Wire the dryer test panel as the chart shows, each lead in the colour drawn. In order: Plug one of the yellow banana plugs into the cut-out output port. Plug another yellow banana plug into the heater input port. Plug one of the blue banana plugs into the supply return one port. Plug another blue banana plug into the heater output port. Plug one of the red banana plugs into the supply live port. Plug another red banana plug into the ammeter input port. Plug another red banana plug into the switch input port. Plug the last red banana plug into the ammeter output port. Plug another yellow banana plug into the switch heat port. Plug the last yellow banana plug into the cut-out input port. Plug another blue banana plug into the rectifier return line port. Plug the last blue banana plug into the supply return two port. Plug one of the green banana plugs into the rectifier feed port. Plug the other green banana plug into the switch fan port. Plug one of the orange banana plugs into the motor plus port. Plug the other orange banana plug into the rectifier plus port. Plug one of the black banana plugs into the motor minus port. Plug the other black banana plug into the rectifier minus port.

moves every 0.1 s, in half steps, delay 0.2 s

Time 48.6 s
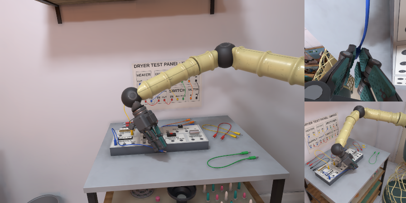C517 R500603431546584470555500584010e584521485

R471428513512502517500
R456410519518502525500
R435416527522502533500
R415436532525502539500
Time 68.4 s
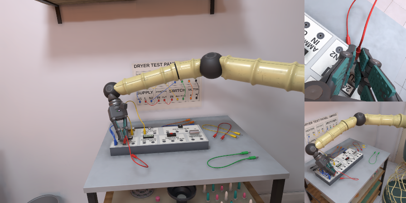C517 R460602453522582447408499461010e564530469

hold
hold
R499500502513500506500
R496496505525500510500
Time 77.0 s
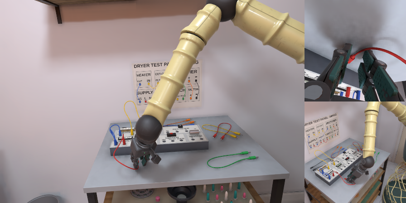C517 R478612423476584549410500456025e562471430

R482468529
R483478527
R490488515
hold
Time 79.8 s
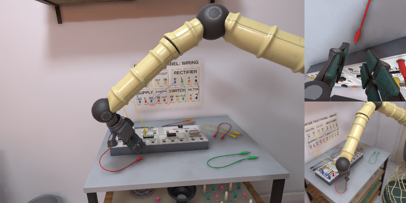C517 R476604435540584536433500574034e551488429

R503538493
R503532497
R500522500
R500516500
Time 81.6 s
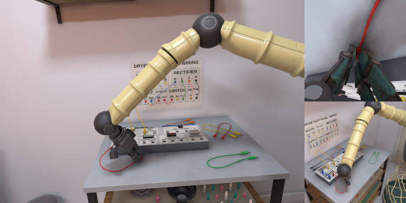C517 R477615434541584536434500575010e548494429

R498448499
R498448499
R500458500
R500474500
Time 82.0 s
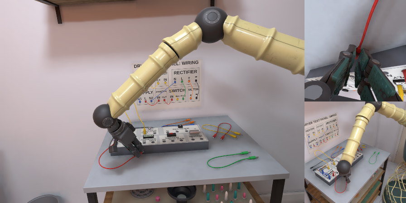C517 R477606434540584536434500575010e551488429

R498488499
hold
hold
hold
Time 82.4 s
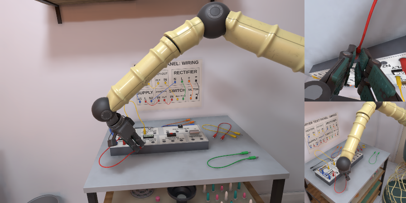C517 R477602433541584536434500575010e551486428

R503490503495498506500
R505480507490494512500
R510470516481490520500
R511466522473486527500
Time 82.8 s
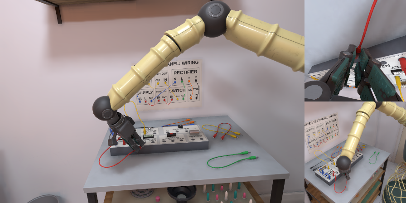C517 R477601434536587534432500574010e555483431

R513464526466484532500
R513468529464484532500
R513476531463484529500
R513482531464484528500
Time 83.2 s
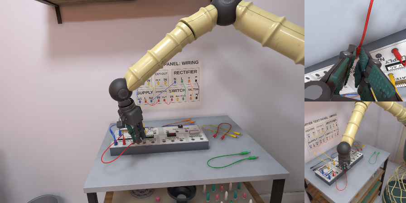C517 R480594439513598516424499565010e573475451

R511490527470488522500
R511494522476490517500
R506498515483492512500
R503500513485494509500
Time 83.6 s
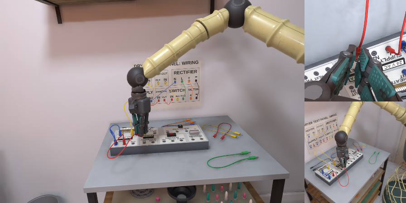C517 R482591445496600495418500558010e589479471

R505500517484494510500
R506500521479492514500
R509500528471488517500
R509502533464486519500
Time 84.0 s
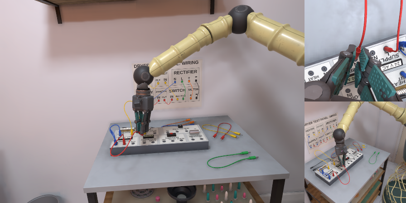C517 R483591449488598482415500553010e598486481

R510506532465486518500
R508508525472488516500
R503508515481492510500
R502510507488496506500
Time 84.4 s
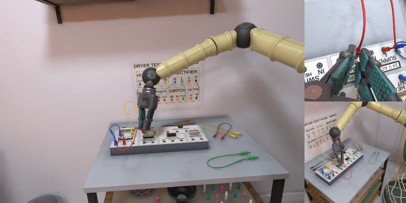C517 R485592455479588458410500544010e611504495

R500522500489496504500
R498532499489496507500
R497536495491498505500
R495528491
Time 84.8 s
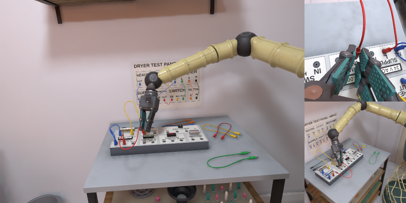C517 R485596456477583450409500541010e613513499

R495514491
hold
hold
hold
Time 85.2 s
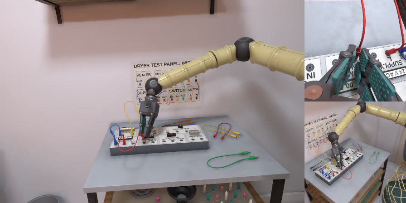C517 R484600455476582448409500541010e612516499

hold
R501504498
R501508498
R500508497
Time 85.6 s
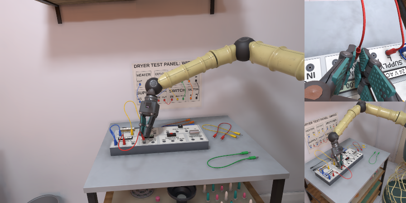C517 R485600455476582448409500541010e612516499

R498504496
R498504496
R500504497
R500506500
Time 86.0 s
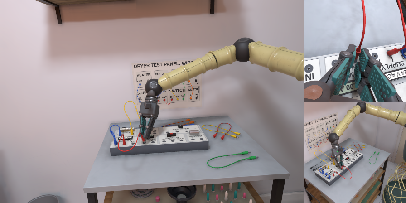C517 R484602454476582448409500541010e611517499

R500506500
hold
hold
R503500503512498494500
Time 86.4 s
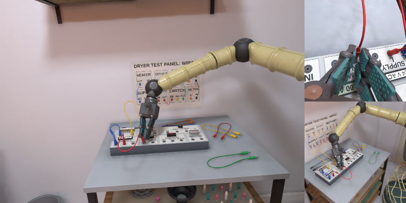C517 R484602454476582448409500541010e611518499

R503496505524498489500
R503494505531500487500
R503494505531500487500
R504494508530500486500
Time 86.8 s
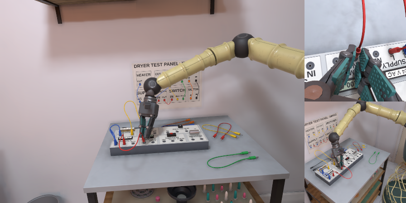C517 R485601455482590460409499540010e607508495

R502496507530500486500
R502496504530500486500
R502496504531500487500
R500494500531500487500
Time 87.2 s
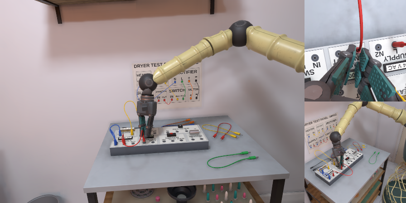C517 R485600456491598480409500540010e599495486

R498494499530500486500
R497494497530500486500
R497496497527500489500
R500502497518500494500
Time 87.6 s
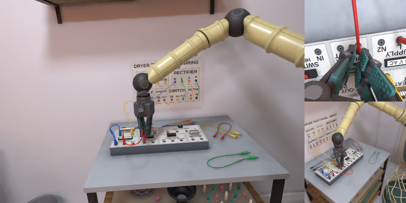C517 R485599456501600502409500541010e589484474

R501508498
R502514501
R502516501
R500518500501500498500
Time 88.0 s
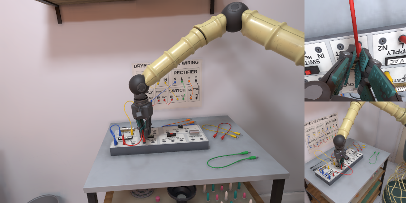C517 R485600456504599509409499541010e585482469

R500522500
hold
R501514498
hold
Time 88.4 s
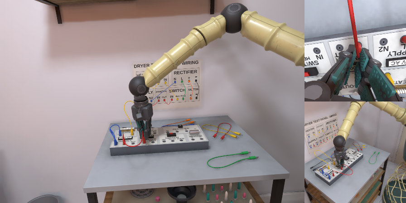C517 R485601456504599510409499541010e585483469

hold
R501510498
R500506500498500499515
R500504500
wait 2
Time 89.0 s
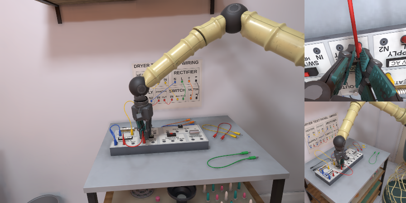C517 R485602456504600509409500541025e585483469

R500494497
R501478498502498501500
R504454501502494501506
R515424504503480500500
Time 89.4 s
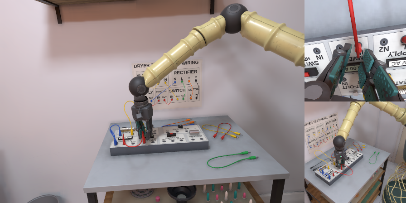C517 R485600456504599509408500540025e585482469

R526408509505464497504
R543428514508450496500
R554460516510440498500
R563482520511436499500
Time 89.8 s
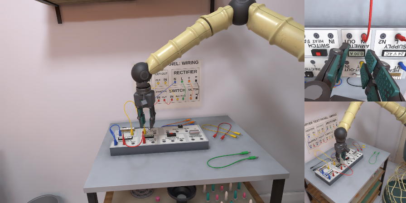C517 R491583458502599514401499517033e595473470

R568490521510436500500
R572494520509436502500
R573498518510434503500
R573500518510434503500
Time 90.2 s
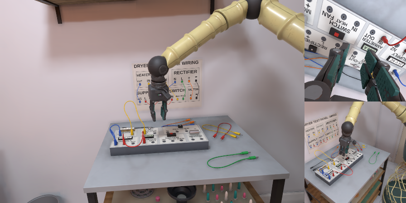C517 R505581462492598521405499468033e613469478

R571500517509436505500
R573500515508436506500
R575498515506436508500
R577498516505436507500
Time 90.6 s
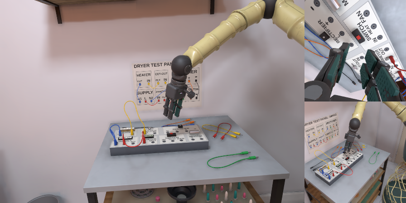C517 R521581466477595521432500427033e636471486

R579498517504436508500
R579500517502436510500
R579502517502436510500
R577506516501436508500
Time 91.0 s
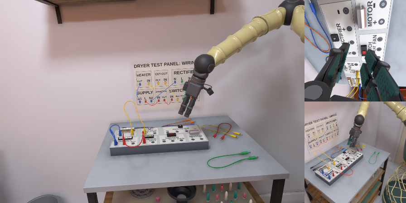C517 R538580469463593509474500403033e666481495

R574508517501438508500
R571510517498438509500
R569514517498440509500e604606505
R566528517497440507500e588606502
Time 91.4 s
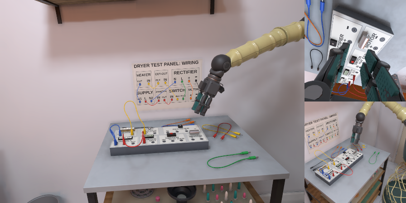C517 R555582473456589491521500402033e695500498

R564544516495438506500
R558562514494438508500
R550580512492440506500
R536580509495450503500
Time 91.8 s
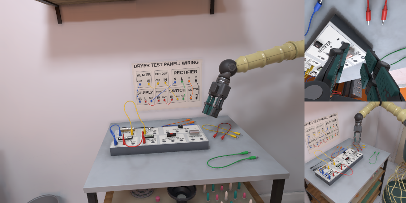C517 R569591476460586469562501422033e710520497

R522560505497464503500
R510534500499480502500
hold
hold
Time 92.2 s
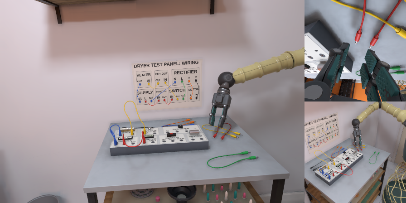C517 R575604478468584456581501442033e710525499

hold
hold
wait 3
R496512499500500500496
R493526499500500500491
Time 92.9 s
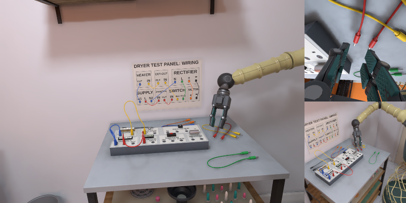C517 R575604478468584456582500442033e709525499

R493534502
R493536502
R496530502
R497522500
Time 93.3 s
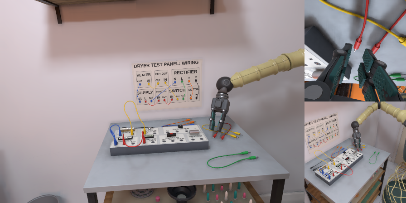C517 R573611478468584455582500442024e706526500

R498518499
R498516499
hold
R500506500500500500490
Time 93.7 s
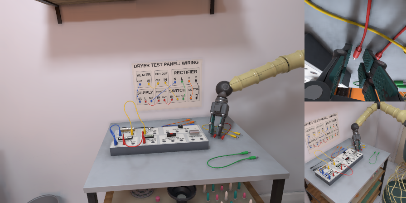C517 R573615478468584455582500442024e705527501

R500506500500500500490
R500506500500500500490
R498506499500500500484
hold
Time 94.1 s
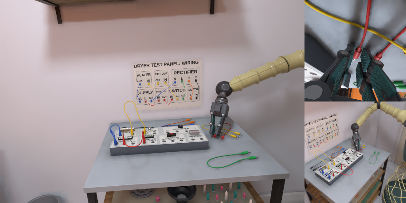C517 R573615479469584455582500442015e705527501

hold
R498504499
R498492499
R500476497
